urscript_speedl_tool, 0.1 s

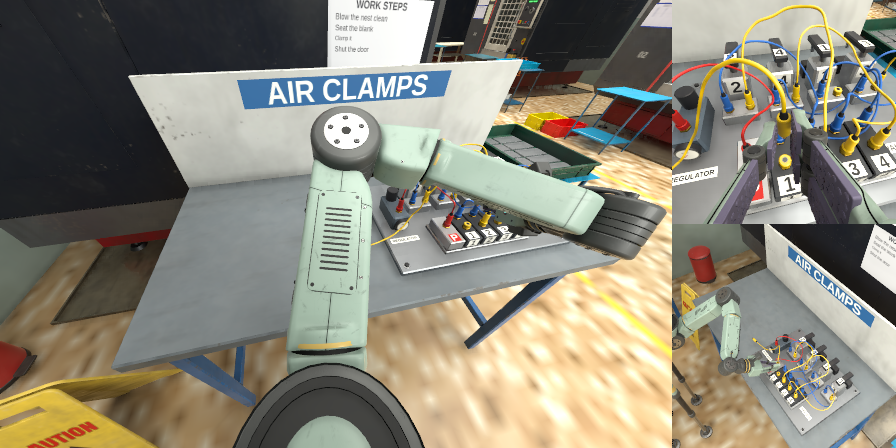R 355 330 420, 0 51 86, 100 1 0, 13. Base. Head -4 44. Camera 491, 0 69 72, 100 0 0

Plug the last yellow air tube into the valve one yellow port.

speedl(in_tool([-0.091, -0.006, 0.035, 0.03, -0.05, 0.04]), a=5)
rq_move(255)
set_base([0.000, 0.000, 0.00])
set_head([0.00, 0.00])
